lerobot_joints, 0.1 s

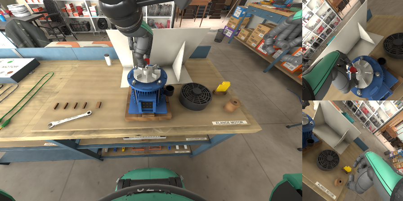R joints 120 96 -72 128 97 -87 25, 381 -330 276, 1 0 -100, 99 17 1, 12, tips 17 28 106, 17 66 108, 6 43 74, -10 40 66, -21 39 60. L joints 138 34 -104 117 88 -69 71, 447 6 226, -1 0 -100, -97 26 1, 5, tips 17 -32 106, 18 -60 108, 6 -45 65, -10 -42 58, -21 -41 52. Torso joints 226. Base. Head -2 43. Camera 145 -3 410, 62 -2 -78, -3 -100 0
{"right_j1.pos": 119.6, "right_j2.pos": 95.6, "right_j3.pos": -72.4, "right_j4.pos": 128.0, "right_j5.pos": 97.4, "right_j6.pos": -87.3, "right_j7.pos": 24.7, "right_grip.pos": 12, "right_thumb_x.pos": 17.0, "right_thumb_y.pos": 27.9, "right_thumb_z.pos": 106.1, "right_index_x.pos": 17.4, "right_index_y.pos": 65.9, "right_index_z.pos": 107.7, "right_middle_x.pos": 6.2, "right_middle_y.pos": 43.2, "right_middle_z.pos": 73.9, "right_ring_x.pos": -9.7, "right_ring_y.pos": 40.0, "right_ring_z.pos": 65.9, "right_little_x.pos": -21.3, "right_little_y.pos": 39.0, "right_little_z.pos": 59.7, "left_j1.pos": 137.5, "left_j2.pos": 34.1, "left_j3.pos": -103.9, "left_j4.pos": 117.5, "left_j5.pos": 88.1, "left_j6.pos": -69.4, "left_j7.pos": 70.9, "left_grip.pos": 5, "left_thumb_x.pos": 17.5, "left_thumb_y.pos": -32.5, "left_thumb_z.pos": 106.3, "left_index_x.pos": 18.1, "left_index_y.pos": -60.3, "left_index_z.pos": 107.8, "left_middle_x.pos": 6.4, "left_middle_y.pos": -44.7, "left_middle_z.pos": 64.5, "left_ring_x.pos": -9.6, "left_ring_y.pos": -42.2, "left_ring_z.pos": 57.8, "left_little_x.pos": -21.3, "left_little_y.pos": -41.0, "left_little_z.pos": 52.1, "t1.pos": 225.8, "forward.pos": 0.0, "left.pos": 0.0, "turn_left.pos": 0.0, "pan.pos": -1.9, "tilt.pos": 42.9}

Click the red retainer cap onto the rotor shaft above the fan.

{"right_j1.pos": 119.6, "right_j2.pos": 95.6, "right_j3.pos": -72.4, "right_j4.pos": 128.0, "right_j5.pos": 97.4, "right_j6.pos": -87.3, "right_j7.pos": 24.7, "right_grip.pos": 13, "right_thumb_x.pos": 16.9, "right_thumb_y.pos": 27.8, "right_thumb_z.pos": 106.1, "right_index_x.pos": 17.8, "right_index_y.pos": 66.0, "right_index_z.pos": 107.8, "right_middle_x.pos": 6.2, "right_middle_y.pos": 43.4, "right_middle_z.pos": 73.6, "right_ring_x.pos": -9.7, "right_ring_y.pos": 40.1, "right_ring_z.pos": 65.4, "right_little_x.pos": -21.1, "right_little_y.pos": 39.0, "right_little_z.pos": 59.8, "left_j1.pos": 136.6, "left_j2.pos": 34.0, "left_j3.pos": -104.6, "left_j4.pos": 118.4, "left_j5.pos": 86.5, "left_j6.pos": -68.7, "left_j7.pos": 72.2, "left_grip.pos": 0, "left_thumb_x.pos": 17.4, "left_thumb_y.pos": -35.0, "left_thumb_z.pos": 104.9, "left_index_x.pos": 18.9, "left_index_y.pos": -56.4, "left_index_z.pos": 105.9, "left_middle_x.pos": 6.5, "left_middle_y.pos": -44.7, "left_middle_z.pos": 64.0, "left_ring_x.pos": -9.7, "left_ring_y.pos": -42.2, "left_ring_z.pos": 58.0, "left_little_x.pos": -21.0, "left_little_y.pos": -41.0, "left_little_z.pos": 52.0, "t1.pos": 225.8, "forward.pos": -0.1, "left.pos": -0.1, "turn_left.pos": 0.0, "pan.pos": -1.9, "tilt.pos": 42.9}
